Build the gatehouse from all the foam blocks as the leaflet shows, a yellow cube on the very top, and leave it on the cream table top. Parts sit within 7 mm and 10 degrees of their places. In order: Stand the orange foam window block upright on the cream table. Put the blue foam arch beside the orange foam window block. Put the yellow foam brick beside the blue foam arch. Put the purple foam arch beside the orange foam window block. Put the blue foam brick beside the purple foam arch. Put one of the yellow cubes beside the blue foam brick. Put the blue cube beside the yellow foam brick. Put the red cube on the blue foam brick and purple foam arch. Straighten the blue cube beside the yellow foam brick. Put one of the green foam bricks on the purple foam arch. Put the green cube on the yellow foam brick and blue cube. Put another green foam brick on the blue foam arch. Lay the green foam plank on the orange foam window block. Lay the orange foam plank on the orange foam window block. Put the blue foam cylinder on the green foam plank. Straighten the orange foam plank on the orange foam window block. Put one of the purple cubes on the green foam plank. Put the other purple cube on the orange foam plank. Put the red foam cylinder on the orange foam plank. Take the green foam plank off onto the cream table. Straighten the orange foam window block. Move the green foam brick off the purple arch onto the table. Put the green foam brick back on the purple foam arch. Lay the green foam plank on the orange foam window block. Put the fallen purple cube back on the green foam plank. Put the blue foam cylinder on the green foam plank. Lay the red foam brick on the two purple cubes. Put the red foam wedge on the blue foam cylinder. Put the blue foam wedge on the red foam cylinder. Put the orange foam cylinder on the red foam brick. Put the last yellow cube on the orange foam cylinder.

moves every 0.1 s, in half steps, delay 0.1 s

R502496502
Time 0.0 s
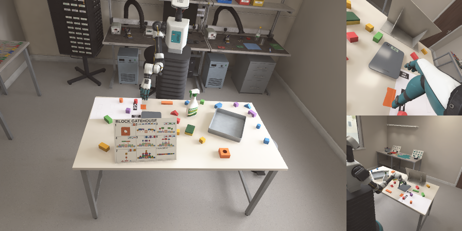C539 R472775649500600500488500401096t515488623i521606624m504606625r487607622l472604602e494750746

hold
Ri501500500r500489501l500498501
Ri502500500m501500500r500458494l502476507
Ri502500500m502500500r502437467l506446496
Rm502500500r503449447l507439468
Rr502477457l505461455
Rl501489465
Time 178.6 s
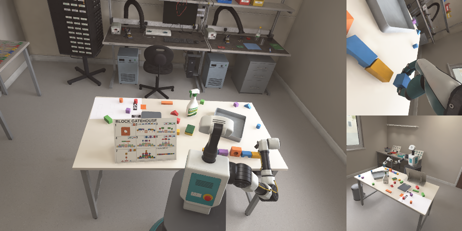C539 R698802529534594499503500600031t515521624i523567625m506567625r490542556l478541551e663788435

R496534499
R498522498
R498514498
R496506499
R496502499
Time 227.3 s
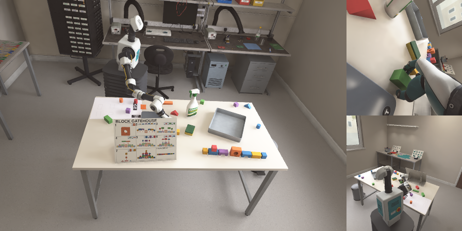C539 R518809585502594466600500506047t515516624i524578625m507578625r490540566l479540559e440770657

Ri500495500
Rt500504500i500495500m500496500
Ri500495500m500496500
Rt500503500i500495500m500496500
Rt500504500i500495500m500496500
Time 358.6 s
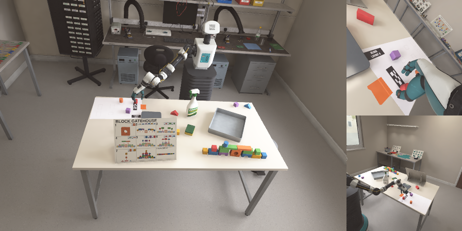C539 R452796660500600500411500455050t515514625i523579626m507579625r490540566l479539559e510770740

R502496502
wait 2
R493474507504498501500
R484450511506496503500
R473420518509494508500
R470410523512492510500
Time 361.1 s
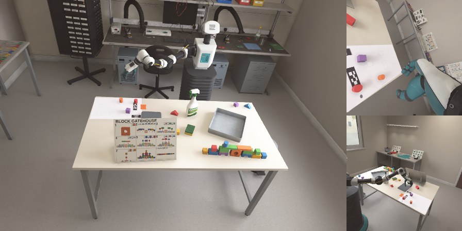C539 R432748671481595523419498442050t515514625i523579626m507579625r490540566l479539559e510735727

hold
hold
R505494505
Re501498496
R503494505e501502492
Re502506488
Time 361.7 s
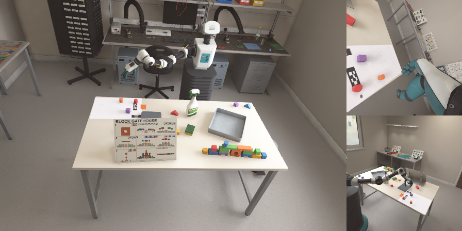C539 R432748671481595523419498442050t515514625i523579626m507579625r490540566l479539559e510736726

Re502508488
Re502508486
Re502508486
Re502508486
Re504504489
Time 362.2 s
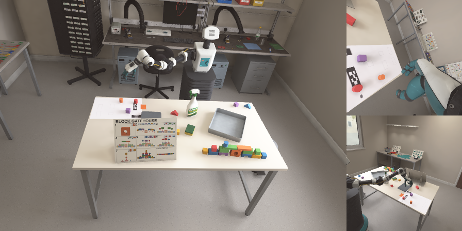C539 R432748671481596523419498442050t515514625i523579626m507579625r490540566l479539559e511739723

R503496505e504504490
Re505502495
R503498505
hold
hold
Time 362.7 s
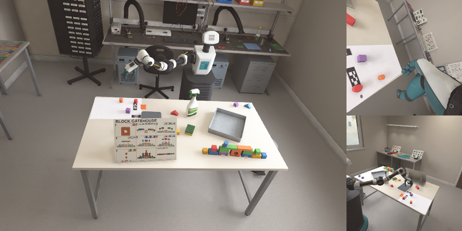C539 R432748671481596523419498442050t515514625i523579626m507579625r490540566l479539559e511740721

hold
hold
hold
B500501506
B501504516
B502508528
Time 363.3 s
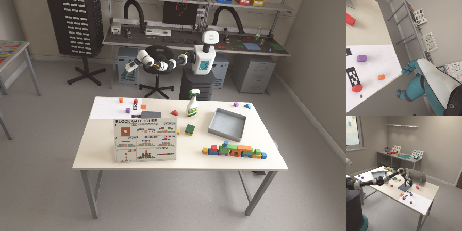C539 R433748669481596523419498441050t515514625i523579626m507579625r490540566l479539559e514740720

B503511539
B504513549
B504516558
B505518567
B505520574
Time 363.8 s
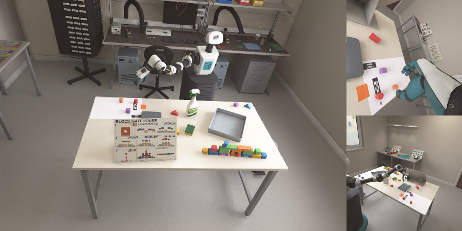C539 R466748641478596519430498428050t515514625i523579626m507579625r490540566l479539559e539740703

B505521578
B505522580
B505521581
R500496507 B505521582
B505521579
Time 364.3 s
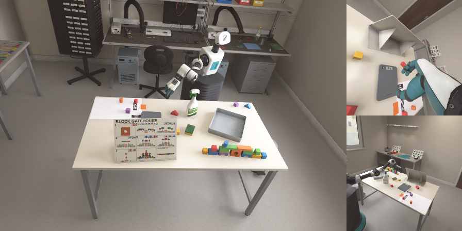C539 R537748606472595511456498410050t515514625i523579626m507579625r490540566l479539559e583740688

B505521575
B504519569
B504516561
B503513551
B503511542
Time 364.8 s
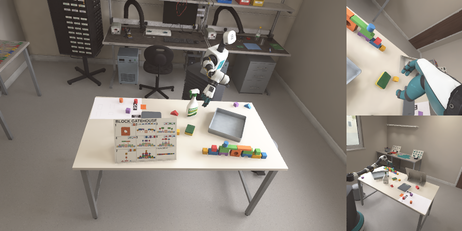C539 R592748596470595505477498403050t515514625i523579626m507579625r490540566l479539559e622740686

B502509532
B502505519
B501502508
hold
hold
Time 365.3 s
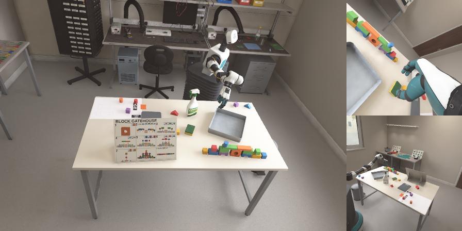C539 R613748595470595503485498401050t515514625i523579626m507579625r490540566l479539559e632740687

hold
hold
hold
hold
hold
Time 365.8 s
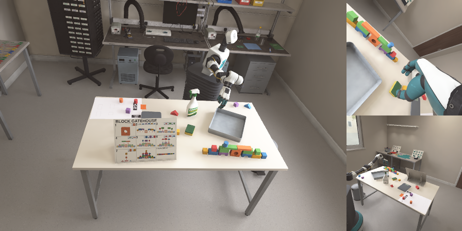C539 R613748595470595503485498401050t515514625i523579626m507579625r490540566l479539559e632740687

B501499500
B505495499
B512487498
B521478497
B529469496
B536463494
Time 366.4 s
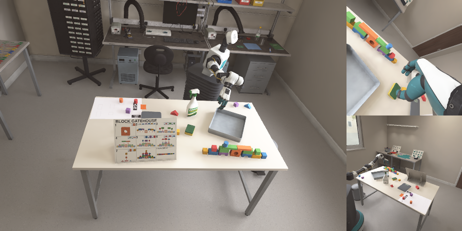C539 R612748584470595503484498401050t515514625i523579626m507579625r490540566l479539559e632739676

B541457493
B544454493
B545453493
B545453493
B542455493
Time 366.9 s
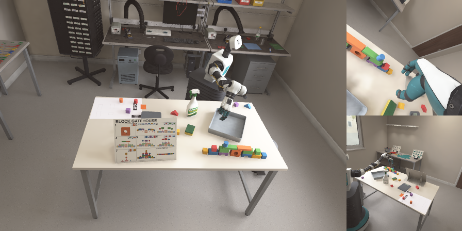C539 R608748552471595504482498402050t515514625i523579626m507579625r490540566l479539559e631740643

B538460494
B533466495
B525474496
B517482497
B509491499
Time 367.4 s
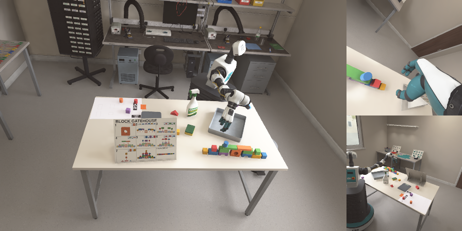C539 R606748529471595504480498402050t515514625i523579626m507579625r490540566l479539559e630740621

hold
hold
hold
R500502503
hold
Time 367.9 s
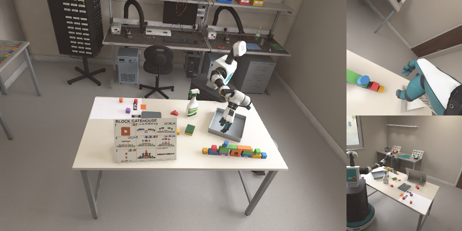C539 R606747530471595504480498402050t515514625i523579626m507579625r490540566l479539559e630740620

hold
hold
R488520504501498504500
R476548501501494512500
R461580495503490518500
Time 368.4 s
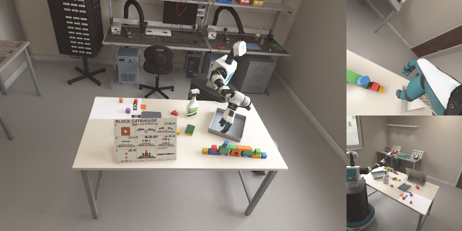C539 R604752529468595504481498402050t515514625i523579626m507579625r490540566l479539559e628745620

R454594493503488520500
R450602493504488522500
R449602496503488523500
R451596495503490523500
R454590495503490520500
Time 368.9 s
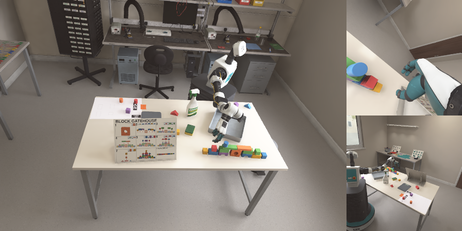C539 R592776526450587503491499400050t515514625i523579626m507579625r490540566l479539559e616766622

R463574498502492516500
R472556499501494512500
R486528501500496507500
hold
hold
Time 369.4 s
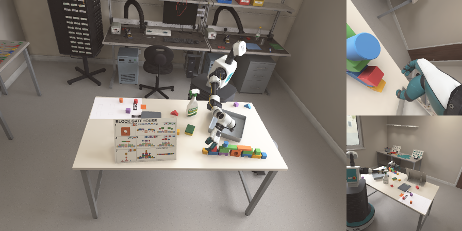C539 R586788525443582502496500400050t515514625i523579626m507579625r490540566l479539559e611772624

R499496506
hold
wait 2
R519476511501494494500i500501500m500501500
R536454518503486488500
R556430523505480481500
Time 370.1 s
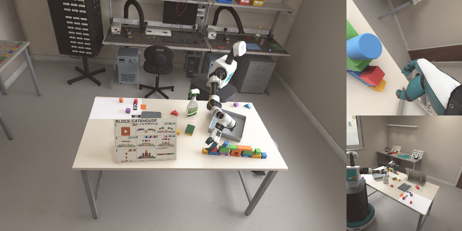C539 R590783526447584500502501400051t515514625i524580626m507580625r490540566l479539559e610772624

R565420526509476478500
R575414528509474475500
R576412530508472474500
R575410528508472474500
R574410527508472474500
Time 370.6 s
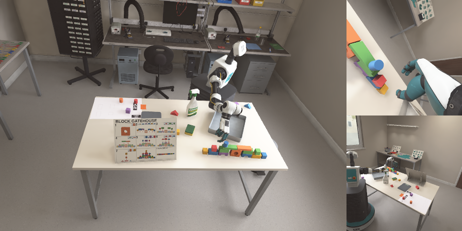C539 R606766531463593496522505402051t515514625i524580626m507580625r490540566l479539559e615764621

R576410527508472474500
R575412528509474475500
R575412528509474475500
R574414527509474475500
R574412527506472475500
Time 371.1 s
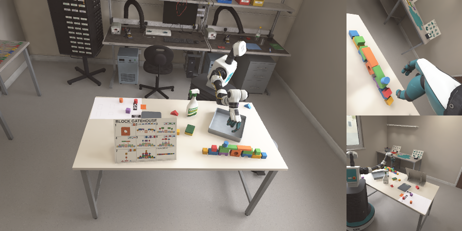C539 R625746537483599497544505410051t515514625i524580626m507580625r490540566l479539559e627747619

R572416525506472475500
R564426524506476478500
R550440519505482484500
R529462515503490490500
R512482509
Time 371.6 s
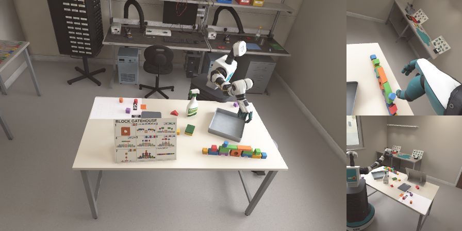C539 R640731541499600500559500420051t515514625i524580626m507580625r490540566l479539559e633727623

hold
hold
hold
B497500498
B489502491
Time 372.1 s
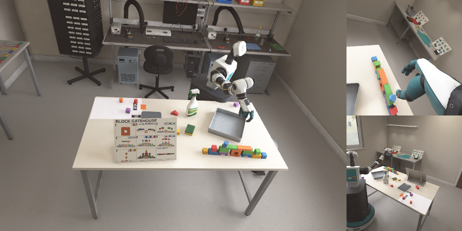C539 R639731541499600500559501419051t515514625i524580626m507580625r490540566l479539559e632727623

B477505482
R491492512499500498500 B464507472
B453509463
B445511456
B439513451
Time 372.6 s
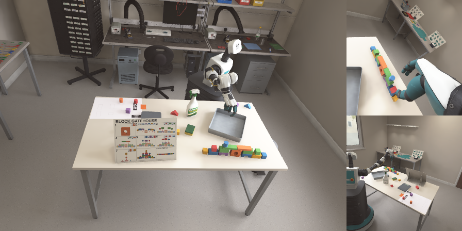C539 R605731558500600500550500413051t515514625i524580626m507580625r490540566l479539559e607727640

B436514449
B433515447
B435515448
R503498505 B439514451
B446512456
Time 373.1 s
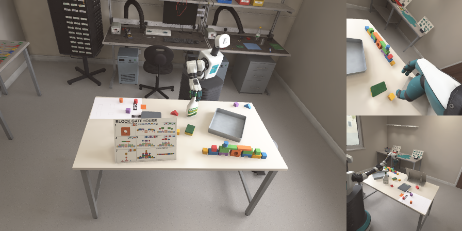C539 R552730597500600500533500406051t515514625i524580626m507580625r490540566l479539559e570727676

B454509463
B465507472
B477505482
B490502491
hold
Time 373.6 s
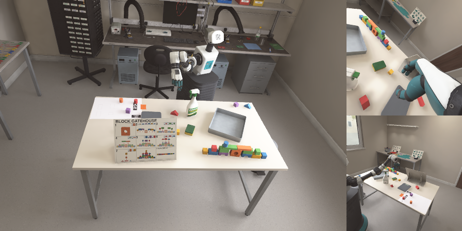C539 R529730619500600500525500403051t515514625i524580626m507580625r490540566l479539559e554727696

hold
hold
hold
hold
hold
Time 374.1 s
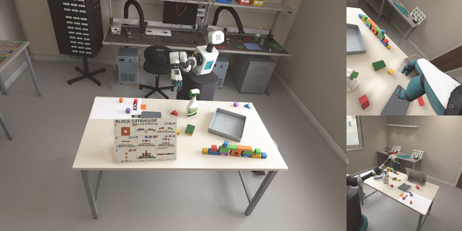C539 R530731618500600500525500403051t515514625i524580626m507580625r490540566l479539559e554727696

hold
hold
hold
hold
hold
B503494492
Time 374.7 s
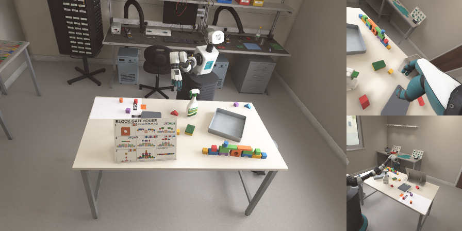C539 R530731618500600500525500403051t515514625i524580626m507580625r490540566l479539559e554727696

B509484477
B515472460
B520461446
B524453436
B525450432
